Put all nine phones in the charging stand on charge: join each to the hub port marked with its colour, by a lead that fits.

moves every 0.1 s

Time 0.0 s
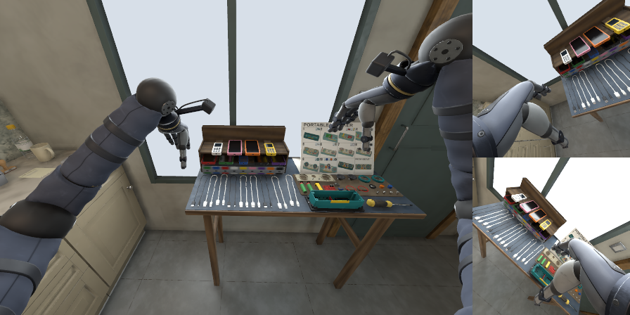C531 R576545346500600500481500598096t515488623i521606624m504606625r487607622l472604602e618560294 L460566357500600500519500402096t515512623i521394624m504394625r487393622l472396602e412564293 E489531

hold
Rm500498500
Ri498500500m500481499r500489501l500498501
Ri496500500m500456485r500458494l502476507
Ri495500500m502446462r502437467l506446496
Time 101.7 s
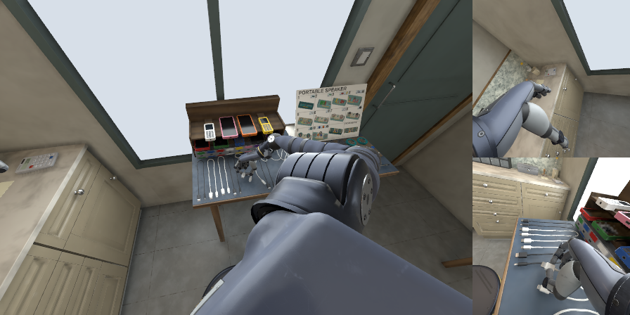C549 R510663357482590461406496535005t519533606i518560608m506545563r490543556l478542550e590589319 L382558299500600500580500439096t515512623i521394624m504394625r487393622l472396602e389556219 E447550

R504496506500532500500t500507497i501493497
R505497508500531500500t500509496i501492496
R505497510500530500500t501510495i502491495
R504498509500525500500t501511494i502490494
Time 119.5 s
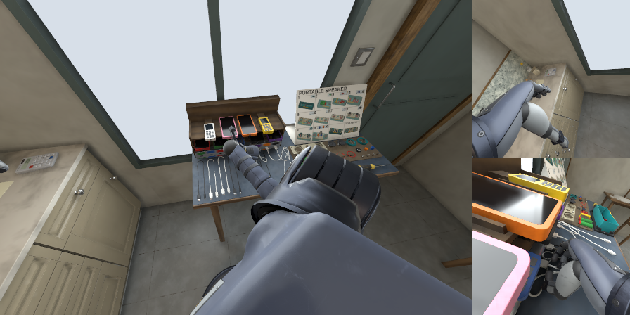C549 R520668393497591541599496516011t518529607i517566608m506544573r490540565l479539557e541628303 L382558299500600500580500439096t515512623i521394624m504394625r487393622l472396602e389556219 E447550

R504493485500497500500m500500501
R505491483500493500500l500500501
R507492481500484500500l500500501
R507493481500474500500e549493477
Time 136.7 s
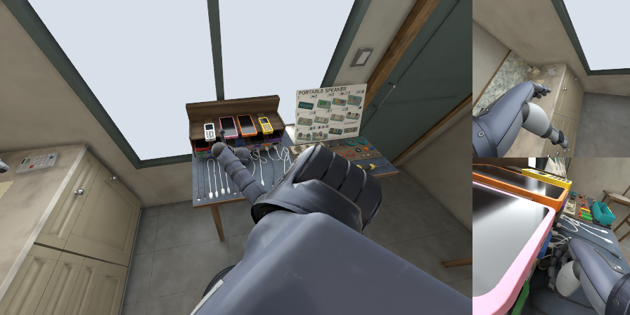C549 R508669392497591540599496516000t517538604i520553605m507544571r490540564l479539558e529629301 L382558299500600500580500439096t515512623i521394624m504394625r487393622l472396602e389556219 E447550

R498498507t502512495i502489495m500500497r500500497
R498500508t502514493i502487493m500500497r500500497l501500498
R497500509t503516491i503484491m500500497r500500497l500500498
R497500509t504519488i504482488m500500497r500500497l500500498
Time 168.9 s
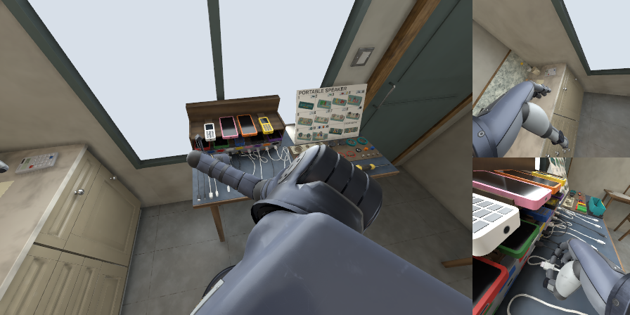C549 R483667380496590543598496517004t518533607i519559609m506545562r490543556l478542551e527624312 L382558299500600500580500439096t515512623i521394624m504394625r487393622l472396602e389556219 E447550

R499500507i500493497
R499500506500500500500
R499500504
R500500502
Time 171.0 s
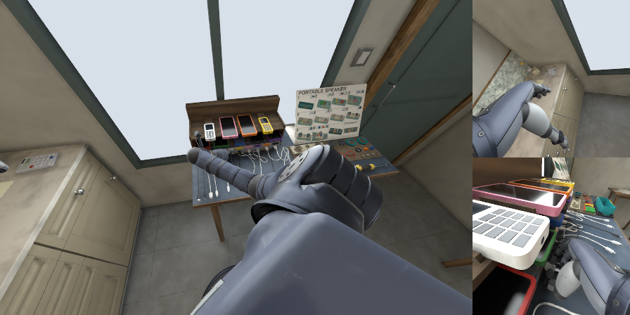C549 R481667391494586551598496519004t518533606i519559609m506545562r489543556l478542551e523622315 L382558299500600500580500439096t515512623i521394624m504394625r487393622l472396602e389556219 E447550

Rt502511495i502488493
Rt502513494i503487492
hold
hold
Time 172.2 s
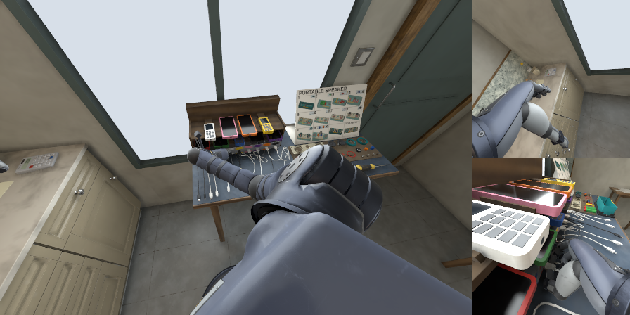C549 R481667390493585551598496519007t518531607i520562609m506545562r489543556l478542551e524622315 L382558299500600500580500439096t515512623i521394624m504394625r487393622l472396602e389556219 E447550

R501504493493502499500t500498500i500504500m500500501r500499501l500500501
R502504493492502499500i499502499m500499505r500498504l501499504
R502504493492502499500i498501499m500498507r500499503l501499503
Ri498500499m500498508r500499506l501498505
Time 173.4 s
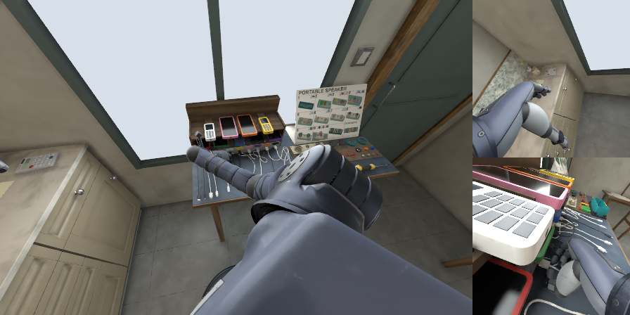C549 R482669387497591541599496516003t517534606i518560608m506544574r490540566l479539560e522622315 L382558299500600500580500439096t515512623i521394624m504394625r487393622l472396602e389556219 E447550

Rt500502500i500495500
Rt500503500i500495500
R500500501t500503500i500500499
R500499502t501502498i501496498
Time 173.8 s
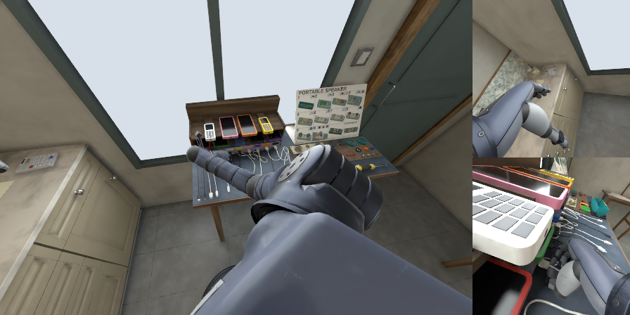C549 R482669387497591541599496516000t517536607i518556608m506544574r490540566l479539560e522622315 L382558299500600500580500439096t515512623i521394624m504394625r487393622l472396602e389556219 E447550

R499499504t502511493i503487492m500500498r500500498l500500498
R499499506t503519487i504480486m500500497r500500497l501500497
R498499507t504521486i505480485m500500497
R498500508m500500497r500500497l501501497
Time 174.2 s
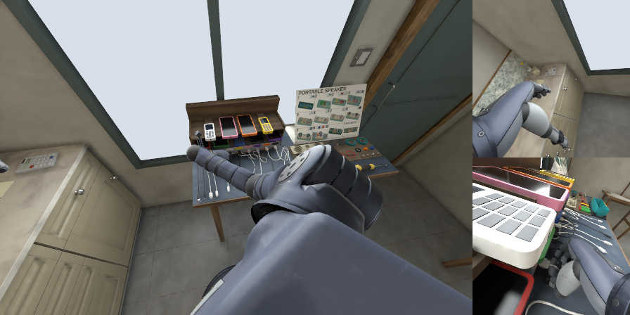C549 R482669388498591541599496516000t517540603i519552605m507544571r490540564l479539557e521621316 L382558299500600500580500439096t515512623i521394624m504394625r487393622l472396602e389556220 E447550

R498500509m500500497r500500497
R497500510m500500497l500500498
R497499510i505480486m500500497r500501497l500500498
hold
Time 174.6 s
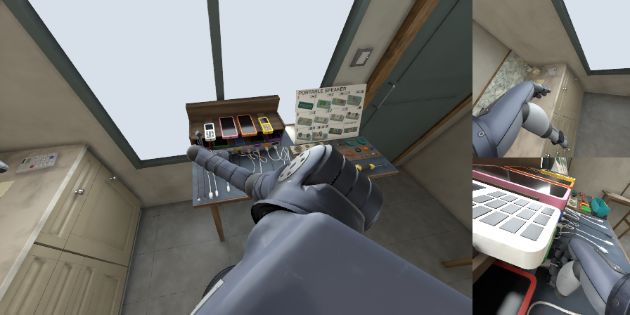C549 R482670389498591541599496516000t517541603i520551605m507544568r490540560l479540554e520621317 L382558299500600500580500439096t515512623i521394624m504394625r487393622l472396602e389556220 E447550

Rt504519489m500500497r500501497l500501498
Rt504519488m500500497r500501497l500501498
Ri504480486m500500497l500501498
Rt505520487i505480485m500501498r500501498
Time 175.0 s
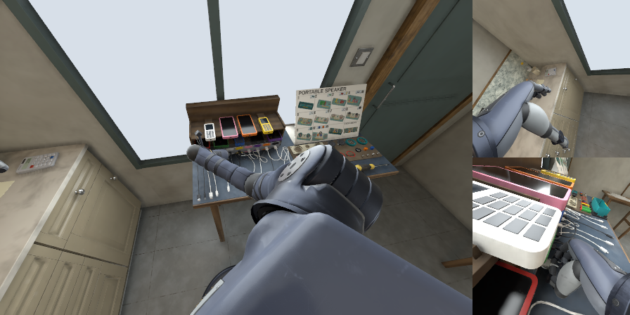C549 R482670389498591541599495516000t517542604i519551606m507544564r490542557l478541552e520621317 L382558299500600500580500439096t515512623i521394624m504394625r487393622l472396602e389556220 E447550

Rr500501499
R498499505t503514491i503486490m500500501r500500501l500500501
R499498503t502502498i501499497m500500504r500499504l501498503e502498504
R500498501t501491502i499511501m499499509r500498508l501497506
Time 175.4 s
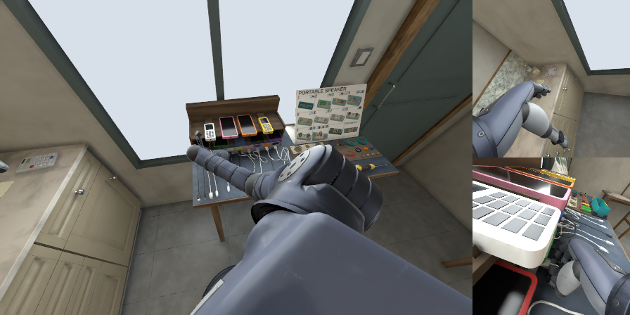C549 R482670389497591541599496516000t517541604i520551606m507545565r490542558l478540553e521621317 L382558299500600500580500439096t515512623i521394624m504394625r487393622l472396602e389556220 E447550

R500498500t501489503i498513502m499499508l501499506
R501496499t501488503i498513502m500500508l500500504
R501495496t500494501i498507501m500500503r500500502l500500503
R501495493t500499500i500501500r500500502
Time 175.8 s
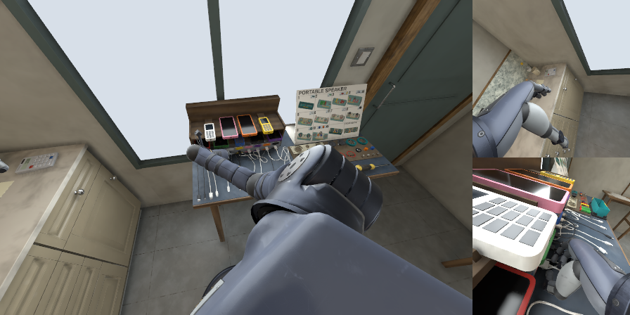C549 R482668388497591541599496516009t518530607i518565608m506544574r490540564l479539558e522621316 L382558299500600500580500439096t515512623i521394624m504394625r487393622l472396602e389556219 E447550

R501495490i500498500
R502494486500497500500t500501500
R502492482500494500500
R502491481500485500500
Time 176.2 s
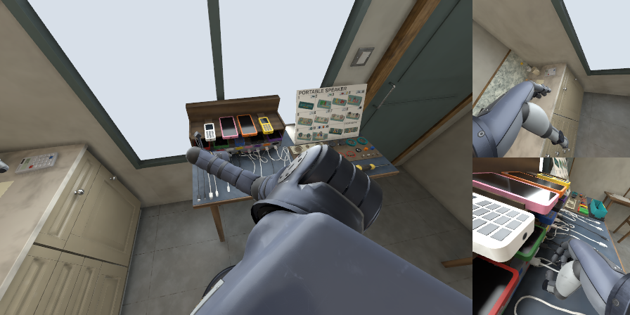C549 R482665381495591541598496521009t518530607i518564608m506544574r490540566l479539560e527623313 L382558299500600500580500439096t515512623i521394624m504394625r487393622l472396602e389556219 E447550

R502492481500475500500
R502494481500468500500e552497497
R501496481500464500500e556490501
R499497482500463500500e555485504
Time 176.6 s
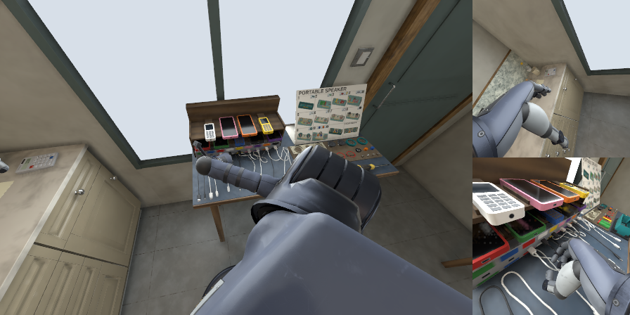C549 R482663373478591535578495562008t518530607i518564608m506544574r490540566l479539560e548623312 L382558299500600500580500439096t515512623i521394624m504394625r487393622l472396602e389556219 E447550

R498497482500463500500e552480507
R496497482499463501500e548474511
R495498482499463501500e543468514
R494498483500463501500e537463518
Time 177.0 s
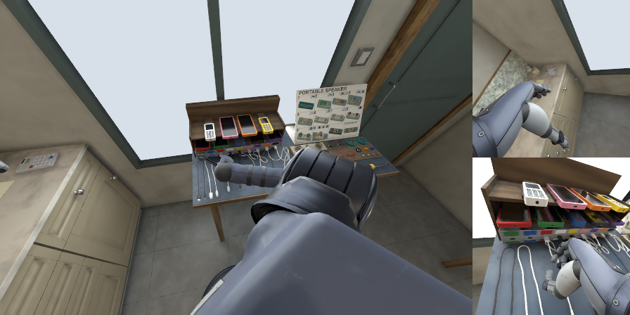C549 R480661364463591517533496594008t518530607i518564608m506544574r490540566l479539560e569611316 L382558299500600500580500439096t515512623i521394624m504394625r487393622l472396602e389556219 E447550

R494498484500463501500
R493498484500462501500
R492498484500462500500
R493498485499463500500
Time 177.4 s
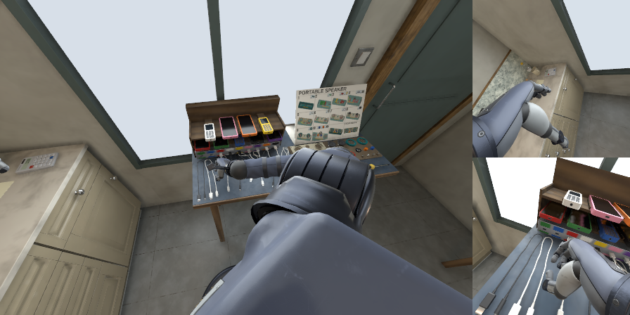C549 R477661356459591497482496598008t518530607i518564608m506544574r490540566l479539560e579594326 L382558299500600500580500439096t515512623i521394624m504394625r487393622l472396602e389556219 E447550

R493499486499464501500
R494499487500466501500
R496499488500468501500
R497499492499474501500
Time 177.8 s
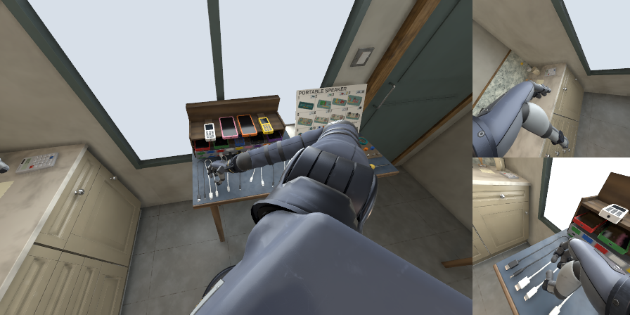C549 R475661348467591476434496575008t518530607i518564608m506544574r490540566l479539560e577579337 L382558299500600500580500439096t515512623i521394624m504394625r487393622l472396602e389556219 E447550

R498499498500484500500
R499500499500491500500
R499501498500492500500
R499501498500492500500e493495506
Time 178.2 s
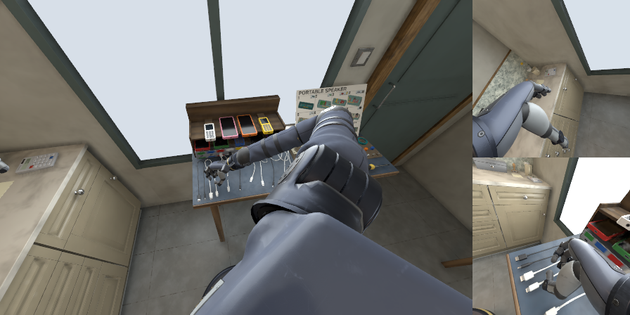C549 R474661345474591467417496556008t518530607i518564608m506544574r490540566l479539560e572573343 L382558299500600500580500439096t515512623i521394624m504394625r487393622l472396602e389556219 E447550

R499500497500493500500
R499501496500492500500
R499501497500492500500
R499501498500493500500e490492507
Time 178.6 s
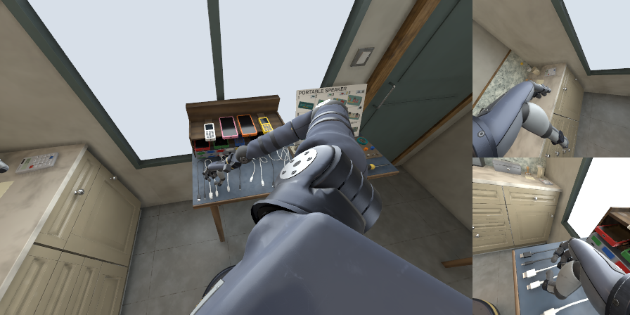C549 R474661344477591465412496547008t518530607i518564608m506544574r490540566l479539560e569570346 L382558299500600500580500439096t515512623i521394624m504394625r487393622l472396602e389556219 E447550

R500501497500491500500e493498504
R498502495500486500500
R498504490500480500500
R498504489500478500500
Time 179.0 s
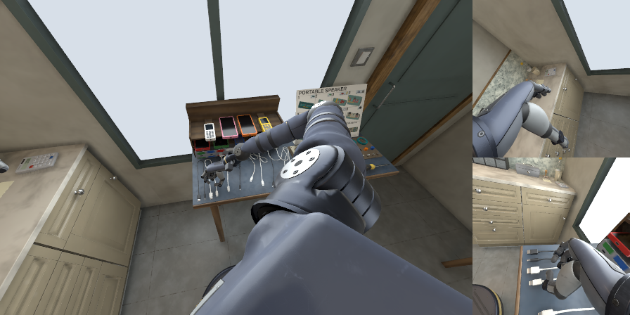C549 R474662342484591461405497531008t518530607i518564608m506544574r490540566l479539560e567573346 L382558299500600500580500439096t515512623i521394624m504394625r487393622l472396602e389556219 E447550

R497504490500477501500
R497505490499475501500
R498506491499479500500
R498506494500485500500
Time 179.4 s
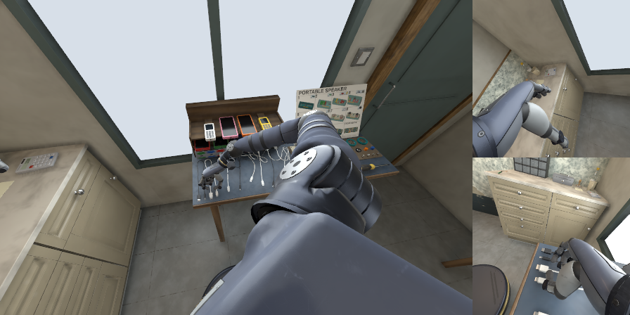C549 R473665337499590457400496493008t518530607i518564608m506544574r490540566l479539560e561580346 L382558299500600500580500439096t515512623i521394624m504394625r487393622l472396602e389556219 E447550

R499506496501491500500
R500505498
R500504499500499499500
R500502500
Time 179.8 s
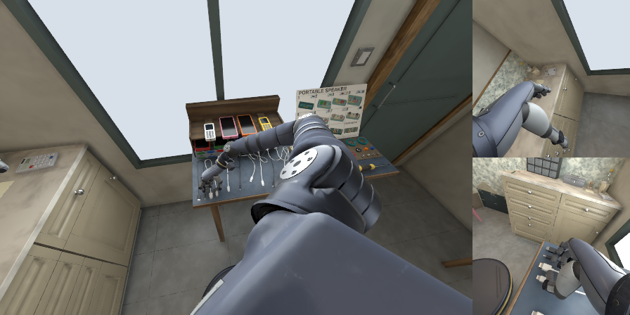C549 R473667336503591458401496484008t518530607i518564608m506544574r490540566l479539560e559582346 L382558299500600500580500439096t515512623i521394624m504394625r487393622l472396602e389556219 E447550

hold
hold
R498504495
R497509491500501501500
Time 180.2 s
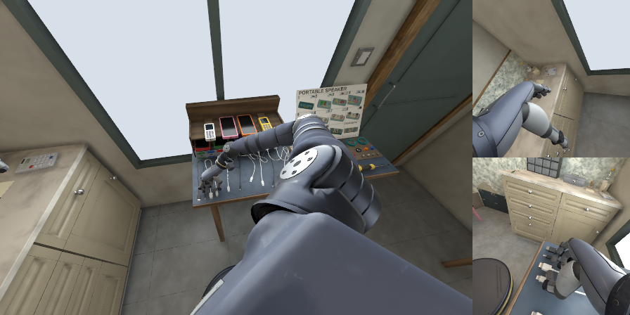C549 R473667336503591458401496484008t518530607i518564608m506544574r490540566l479539560e558583346 L382558299500600500580500439096t515512623i521394624m504394625r487393622l472396602e389556219 E447550

R497509493
R499507498500500500500
R500506500
R500504500
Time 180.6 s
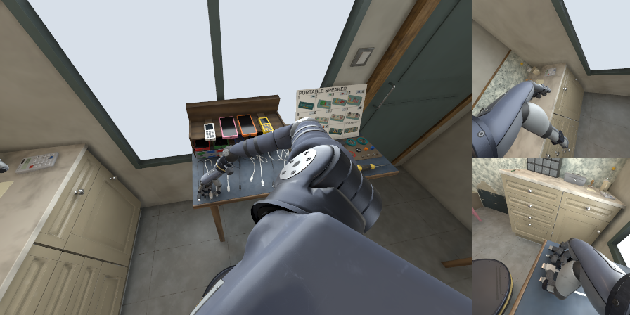C549 R472671334503591458401496485008t518531606i518564608m506544574r490540566l479539560e557585345 L382558299500600500580500439096t515512623i521394624m504394625r487393622l472396602e389556219 E447550

hold
Ri500499500
R500503500t498500501
hold
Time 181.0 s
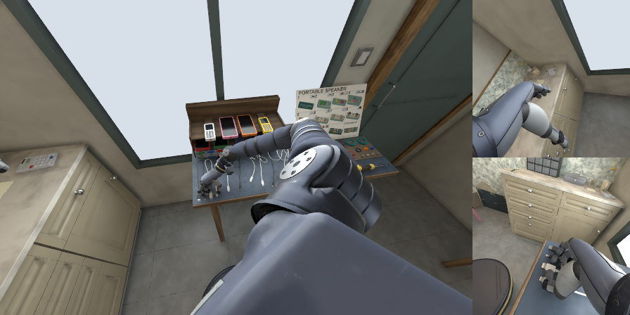C549 R472671334503591458401496485007t519531606i518563608m506544574r490540566l479539560e557585345 L382558299500600500580500439096t515512623i521394624m504394625r487393622l472396602e389556219 E447550

hold
Rt498503500i500496500
Rt499504500i501495500
Rt499504500i501495500
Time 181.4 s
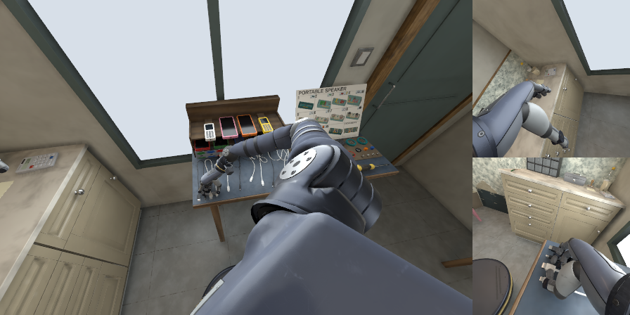C549 R472671334503591458401496485005t518532606i518561608m506544574r490540566l479539560e557585345 L382558299500600500580500439096t515512623i521394624m504394625r487393622l472396602e389556219 E447550

Rt499500500i500499500
Rt499501499i500498498m500500499r500500499l500501499
R501503499i500497498m500500497r500500497l501500497
Rt499503499l501500497
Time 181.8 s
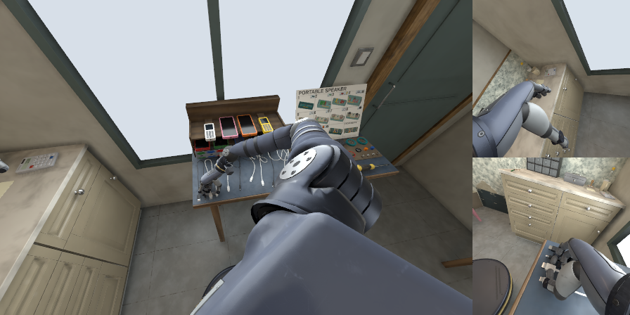C549 R472671334503591458401496485004t518533606i518560608m506544573r490540565l479539559e557585345 L382558299500600500580500439096t515512623i521394624m504394625r487393622l472396602e389556219 E447550

R501500501m500500497r500500497l501500497
R500499502i501496499m500500497r500500497l500500497
R499498507
R498498511t500502499i500497499m500500497r500501498l500501499
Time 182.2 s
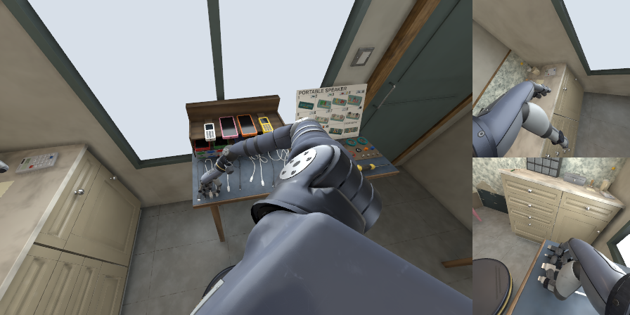C549 R472671335503591458401496485004t517533606i519560608m506544569r490540561l479539555e557585345 L382558299500600500580500439096t515512623i521394624m504394625r487393622l472396602e389556219 E447550

R497499513
R497501514m500500499
R498506512
R499510508
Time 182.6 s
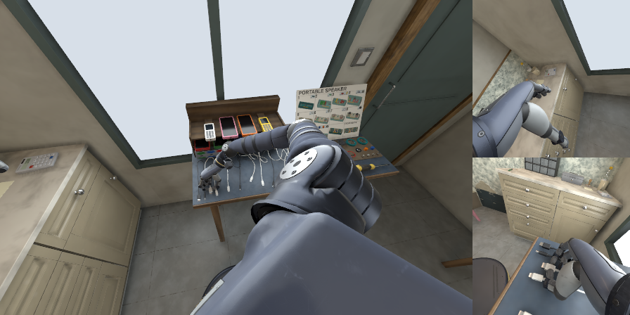C549 R471672341503590457401496485004t518533606i518560608m506544567r490541560l479540555e555587345 L382558299500600500580500439096t515512623i521394624m504394625r487393622l472396602e389556219 E447550

R500509504
R500505502
hold
hold
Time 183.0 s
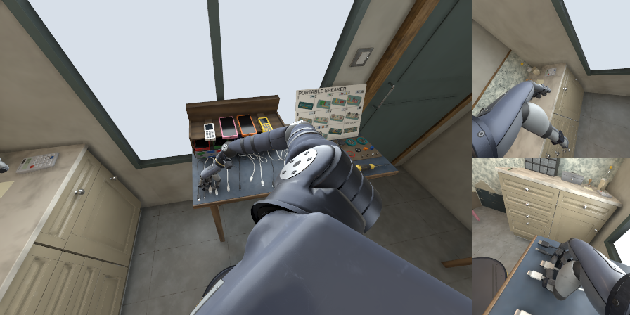C549 R470673342503591458401496485004t520533606i518560608m506544567r490541560l479540555e553588345 L382558299500600500580500439096t515512623i521394624m504394625r487393622l472396602e389556220 E447550

Rt498503499i501496498
hold
Rt498504499i501495498
R500504501t498508497i501491496m500500499r500501499l500501499
